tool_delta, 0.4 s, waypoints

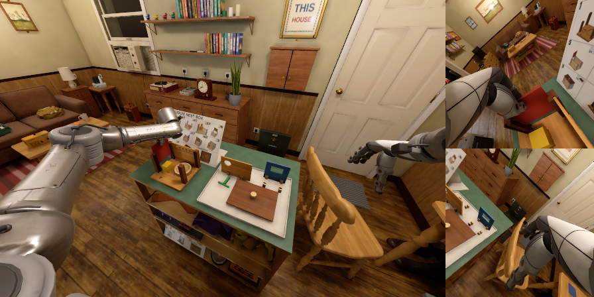R 431 335 314, 0 100 0, 20 0 98, 104, tips 9 -10 133, 25 112 135, 7 113 135, -11 113 131. L -364 500 702, -8 100 2, 91 8 -40, 0, tips 17 -42 134, 18 -58 135, 7 -48 68, -11 -46 60. Base. Head 11 37. Camera 681, 0 61 79, 100 0 0

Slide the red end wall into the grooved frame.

R500500500 L500504544500500500501t502474489i505525488m500501500r500500500 E499500
